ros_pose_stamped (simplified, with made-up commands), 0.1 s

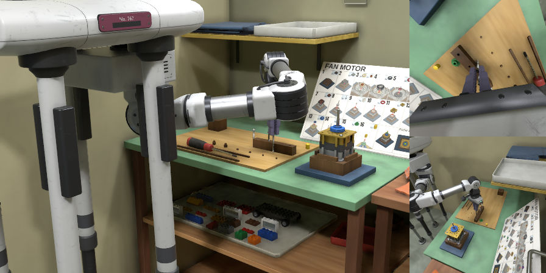R 703 -87 864, 0 0 -100, -89 46 0, 8. Base. Camera -696 -983 1309, 73 62 -27, 64 -77 -2
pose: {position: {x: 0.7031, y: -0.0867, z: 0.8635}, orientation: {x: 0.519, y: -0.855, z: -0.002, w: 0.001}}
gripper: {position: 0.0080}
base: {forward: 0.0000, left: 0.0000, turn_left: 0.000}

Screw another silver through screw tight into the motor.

pose: {position: {x: 0.7025, y: -0.0948, z: 0.8935}, orientation: {x: 0.552, y: -0.834, z: -0.002, w: 0.001}}
gripper: {position: 0.0000}
base: {forward: -0.0001, left: -0.0002, turn_left: 0.000}
